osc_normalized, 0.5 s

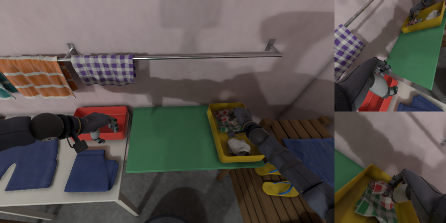R 624 -340 887, 52 3 -85, 85 4 52, 0, tips 15 43 122, 21 58 125, 4 57 125, -12 52 122, -27 53 110. L 438 229 1013, 7 -5 -100, -80 60 -9, 44, tips 15 -17 124, 21 -76 125, 4 -76 125, -13 -76 121, -28 -78 109. Base. Head 0 50. Camera 127 0 1527, 64 0 -77, 0 -100 0

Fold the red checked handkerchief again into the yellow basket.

[-0.201, -0.006, -0.129, -0.016, 0.133, -0.003, 1.00, 0.000, 0.000, 0.000, 0.000, 0.000, 0.000, 0.000, 0.000, 0.000, 0.000, 0.000, 0.000, 0.000, 0.000, 0.000, 0.000, 0.000, 0.000, 0.000, 0.000, 0.000, 0.09, 0.000, 0.000, 0.000, 0.000, 0.000, 0.000, 0.000, 0.000, 0.000, 0.000, 0.000, 0.000, 0.000, 0.000, 0.000, 0.000, 0.000, 0.000, 0.000, 0.000]
